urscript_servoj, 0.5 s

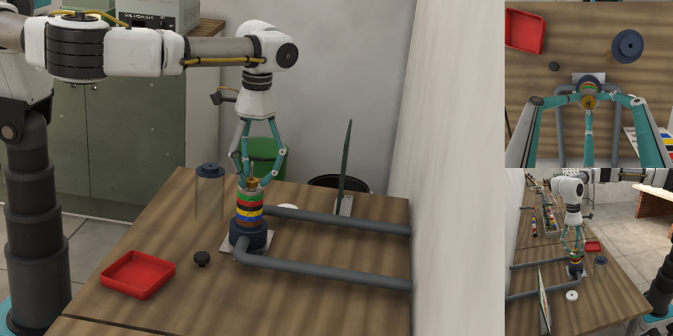R joints 94 29 -96 76 -87 86 162, 603 -88 154, 0 0 -100, 44 90 0, 35, tips 0 -24 199, 21 12 200, -20 12 200. Torso joints 388. Base. Camera 918 -1272 739, -23 88 -41, 96 28 5
servoj([1.6394, 0.5139, -1.6783, 1.3209, -1.5160, 1.5000, 2.8258])
rq_move(204)
set_thumb([0.000, -0.024, 0.199])
set_index([0.021, 0.012, 0.200])
set_middle([-0.020, 0.012, 0.200])
set_torso([0.388])
set_base([0.000, 0.000, 0.0000])

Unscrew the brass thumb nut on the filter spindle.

servoj([1.6380, 0.5162, -1.6774, 1.3226, -1.5159, 1.4995, 2.8353])
rq_move(218)
set_thumb([0.000, -0.020, 0.199])
set_index([0.017, 0.009, 0.200])
set_middle([-0.015, 0.009, 0.200])
